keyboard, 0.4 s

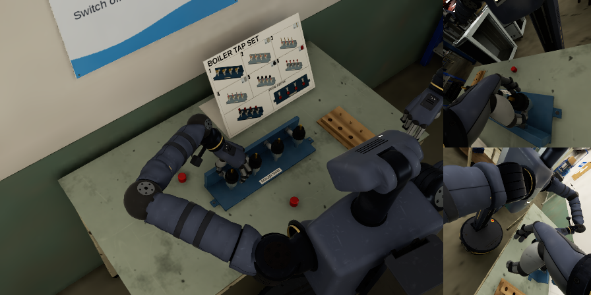R 553 1047 798, 0 100 0, -70 0 -71, 53, tips 15 13 124, 24 81 125, 6 81 125, -10 40 66, -22 39 60. L 36 1234 781, -1 100 0, -97 -1 24, 51, tips 15 -13 124, 24 -80 126, 6 -80 125, -10 -40 65, -22 -39 59. Base. Camera 2139, 0 81 58, 100 0 0

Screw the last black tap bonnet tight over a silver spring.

L> a1 q42
